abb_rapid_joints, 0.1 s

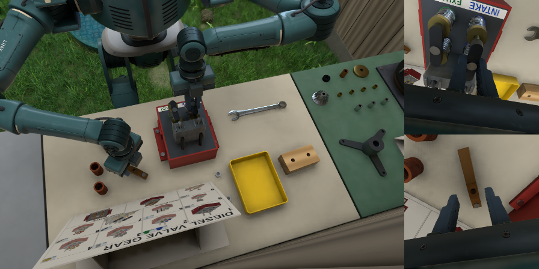R joints 81 38 -93 104 -99 84 -163, 436 -140 65, -1 0 -100, -76 65 0, 40. L joints 101 31 -97 130 -94 85 -82, 339 75 163, 17 0 -98, 0 100 0, 15. Torso joints 397. Base. Camera 754 -57 881, -40 17 -90, 28 96 5
T_ROB_R: MoveAbsJ [81.1,38.2,-93.3,104.4,-98.7,83.6,-162.6], vmax, fine, tool0;
T_ROB_R: g_MoveTo 40.4;
T_ROB_L: MoveAbsJ [100.6,31.5,-96.6,129.5,-93.7,84.7,-82.1], vmax, fine, tool0;
T_ROB_L: g_MoveTo 15.4;
Set_torso [396.8];
Set_base [0.0,0.0,0.0];

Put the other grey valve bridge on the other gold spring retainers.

T_ROB_L: MoveAbsJ [100.4,31.4,-96.9,129.7,-94.1,84.6,-81.7], vmax, fine, tool0;
T_ROB_L: g_MoveTo 6.6;
Set_base [0.0,0.1,0.0];
